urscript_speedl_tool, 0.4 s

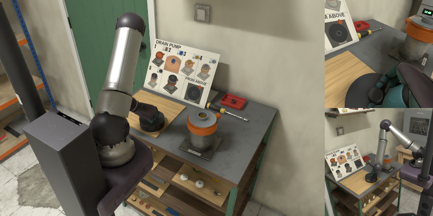R -87 833 997, 10 89 44, 98 0 -21, 22, tips 15 20 125, 15 69 126, 7 44 74, -9 40 66, -21 39 59. Base. Camera 896, -2 62 79, 100 4 0

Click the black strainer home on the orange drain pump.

speedl(in_tool([0.000, 0.001, 0.002, 0.00, 0.00, 0.00]), a=5)
rq_move(252)
set_thumb([0.004, 0.053, -0.012])
set_index([0.008, -0.056, -0.019])
set_middle([0.000, 0.000, -0.006])
set_ring([-0.002, 0.000, -0.005])
set_little([0.000, 0.000, -0.003])
set_base([0.000, 0.000, 0.000])
